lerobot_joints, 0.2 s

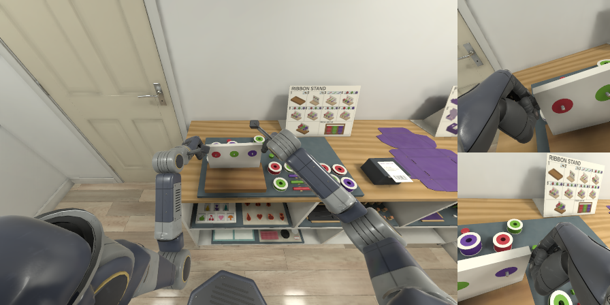R joints 15 58 -62 89 17 -83 83, 603 -9 173, 23 34 -91, 92 -38 9, 0, tips 21 44 80, 17 49 125, 6 43 75, -10 40 66, -22 38 60. L joints -8 15 21 115 7 -71 13, 541 236 156, 42 -25 -87, -88 -37 -31, 0, tips 21 -44 80, 17 -49 125, 6 -44 74, -10 -40 66, -22 -39 60. Torso joints 585. Base. Head 14 45. Camera 113 20 628, 68 17 -71, 25 -97 0
{"right_j1.pos": 14.7, "right_j2.pos": 58.5, "right_j3.pos": -62.3, "right_j4.pos": 89.2, "right_j5.pos": 16.9, "right_j6.pos": -83.2, "right_j7.pos": 83.1, "right_grip.pos": 0, "right_thumb_x.pos": 21.4, "right_thumb_y.pos": 44.1, "right_thumb_z.pos": 80.2, "right_index_x.pos": 16.9, "right_index_y.pos": 49.0, "right_index_z.pos": 124.9, "right_middle_x.pos": 5.9, "right_middle_y.pos": 43.4, "right_middle_z.pos": 74.5, "right_ring_x.pos": -9.5, "right_ring_y.pos": 39.8, "right_ring_z.pos": 66.5, "right_little_x.pos": -22.2, "right_little_y.pos": 38.3, "right_little_z.pos": 59.6, "left_j1.pos": -8.3, "left_j2.pos": 15.2, "left_j3.pos": 21.2, "left_j4.pos": 115.3, "left_j5.pos": 6.7, "left_j6.pos": -71.2, "left_j7.pos": 13.1, "left_grip.pos": 0, "left_thumb_x.pos": 21.4, "left_thumb_y.pos": -43.9, "left_thumb_z.pos": 80.3, "left_index_x.pos": 16.9, "left_index_y.pos": -49.5, "left_index_z.pos": 124.9, "left_middle_x.pos": 6.2, "left_middle_y.pos": -43.6, "left_middle_z.pos": 74.3, "left_ring_x.pos": -10.3, "left_ring_y.pos": -40.1, "left_ring_z.pos": 66.1, "left_little_x.pos": -21.8, "left_little_y.pos": -39.0, "left_little_z.pos": 60.0, "t1.pos": 584.9, "forward.pos": 0.0, "left.pos": 0.0, "turn_left.pos": 0.0, "pan.pos": 14.3, "tilt.pos": 45.2}

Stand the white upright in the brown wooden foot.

{"right_j1.pos": 14.3, "right_j2.pos": 57.5, "right_j3.pos": -63.0, "right_j4.pos": 89.1, "right_j5.pos": 16.7, "right_j6.pos": -81.9, "right_j7.pos": 83.2, "right_grip.pos": 0, "right_thumb_x.pos": 21.7, "right_thumb_y.pos": 44.4, "right_thumb_z.pos": 80.9, "right_index_x.pos": 21.9, "right_index_y.pos": 29.1, "right_index_z.pos": 116.0, "right_middle_x.pos": 6.0, "right_middle_y.pos": 43.4, "right_middle_z.pos": 74.9, "right_ring_x.pos": -9.5, "right_ring_y.pos": 39.8, "right_ring_z.pos": 66.4, "right_little_x.pos": -22.2, "right_little_y.pos": 38.3, "right_little_z.pos": 59.5, "left_j1.pos": -9.2, "left_j2.pos": 15.1, "left_j3.pos": 20.5, "left_j4.pos": 115.2, "left_j5.pos": 6.8, "left_j6.pos": -70.8, "left_j7.pos": 13.8, "left_grip.pos": 0, "left_thumb_x.pos": 21.3, "left_thumb_y.pos": -44.4, "left_thumb_z.pos": 80.8, "left_index_x.pos": 16.9, "left_index_y.pos": -52.9, "left_index_z.pos": 125.4, "left_middle_x.pos": 6.0, "left_middle_y.pos": -43.3, "left_middle_z.pos": 74.4, "left_ring_x.pos": -10.3, "left_ring_y.pos": -40.2, "left_ring_z.pos": 66.0, "left_little_x.pos": -21.7, "left_little_y.pos": -39.0, "left_little_z.pos": 59.9, "t1.pos": 584.9, "forward.pos": 0.1, "left.pos": -0.1, "turn_left.pos": 0.0, "pan.pos": 14.2, "tilt.pos": 45.2}
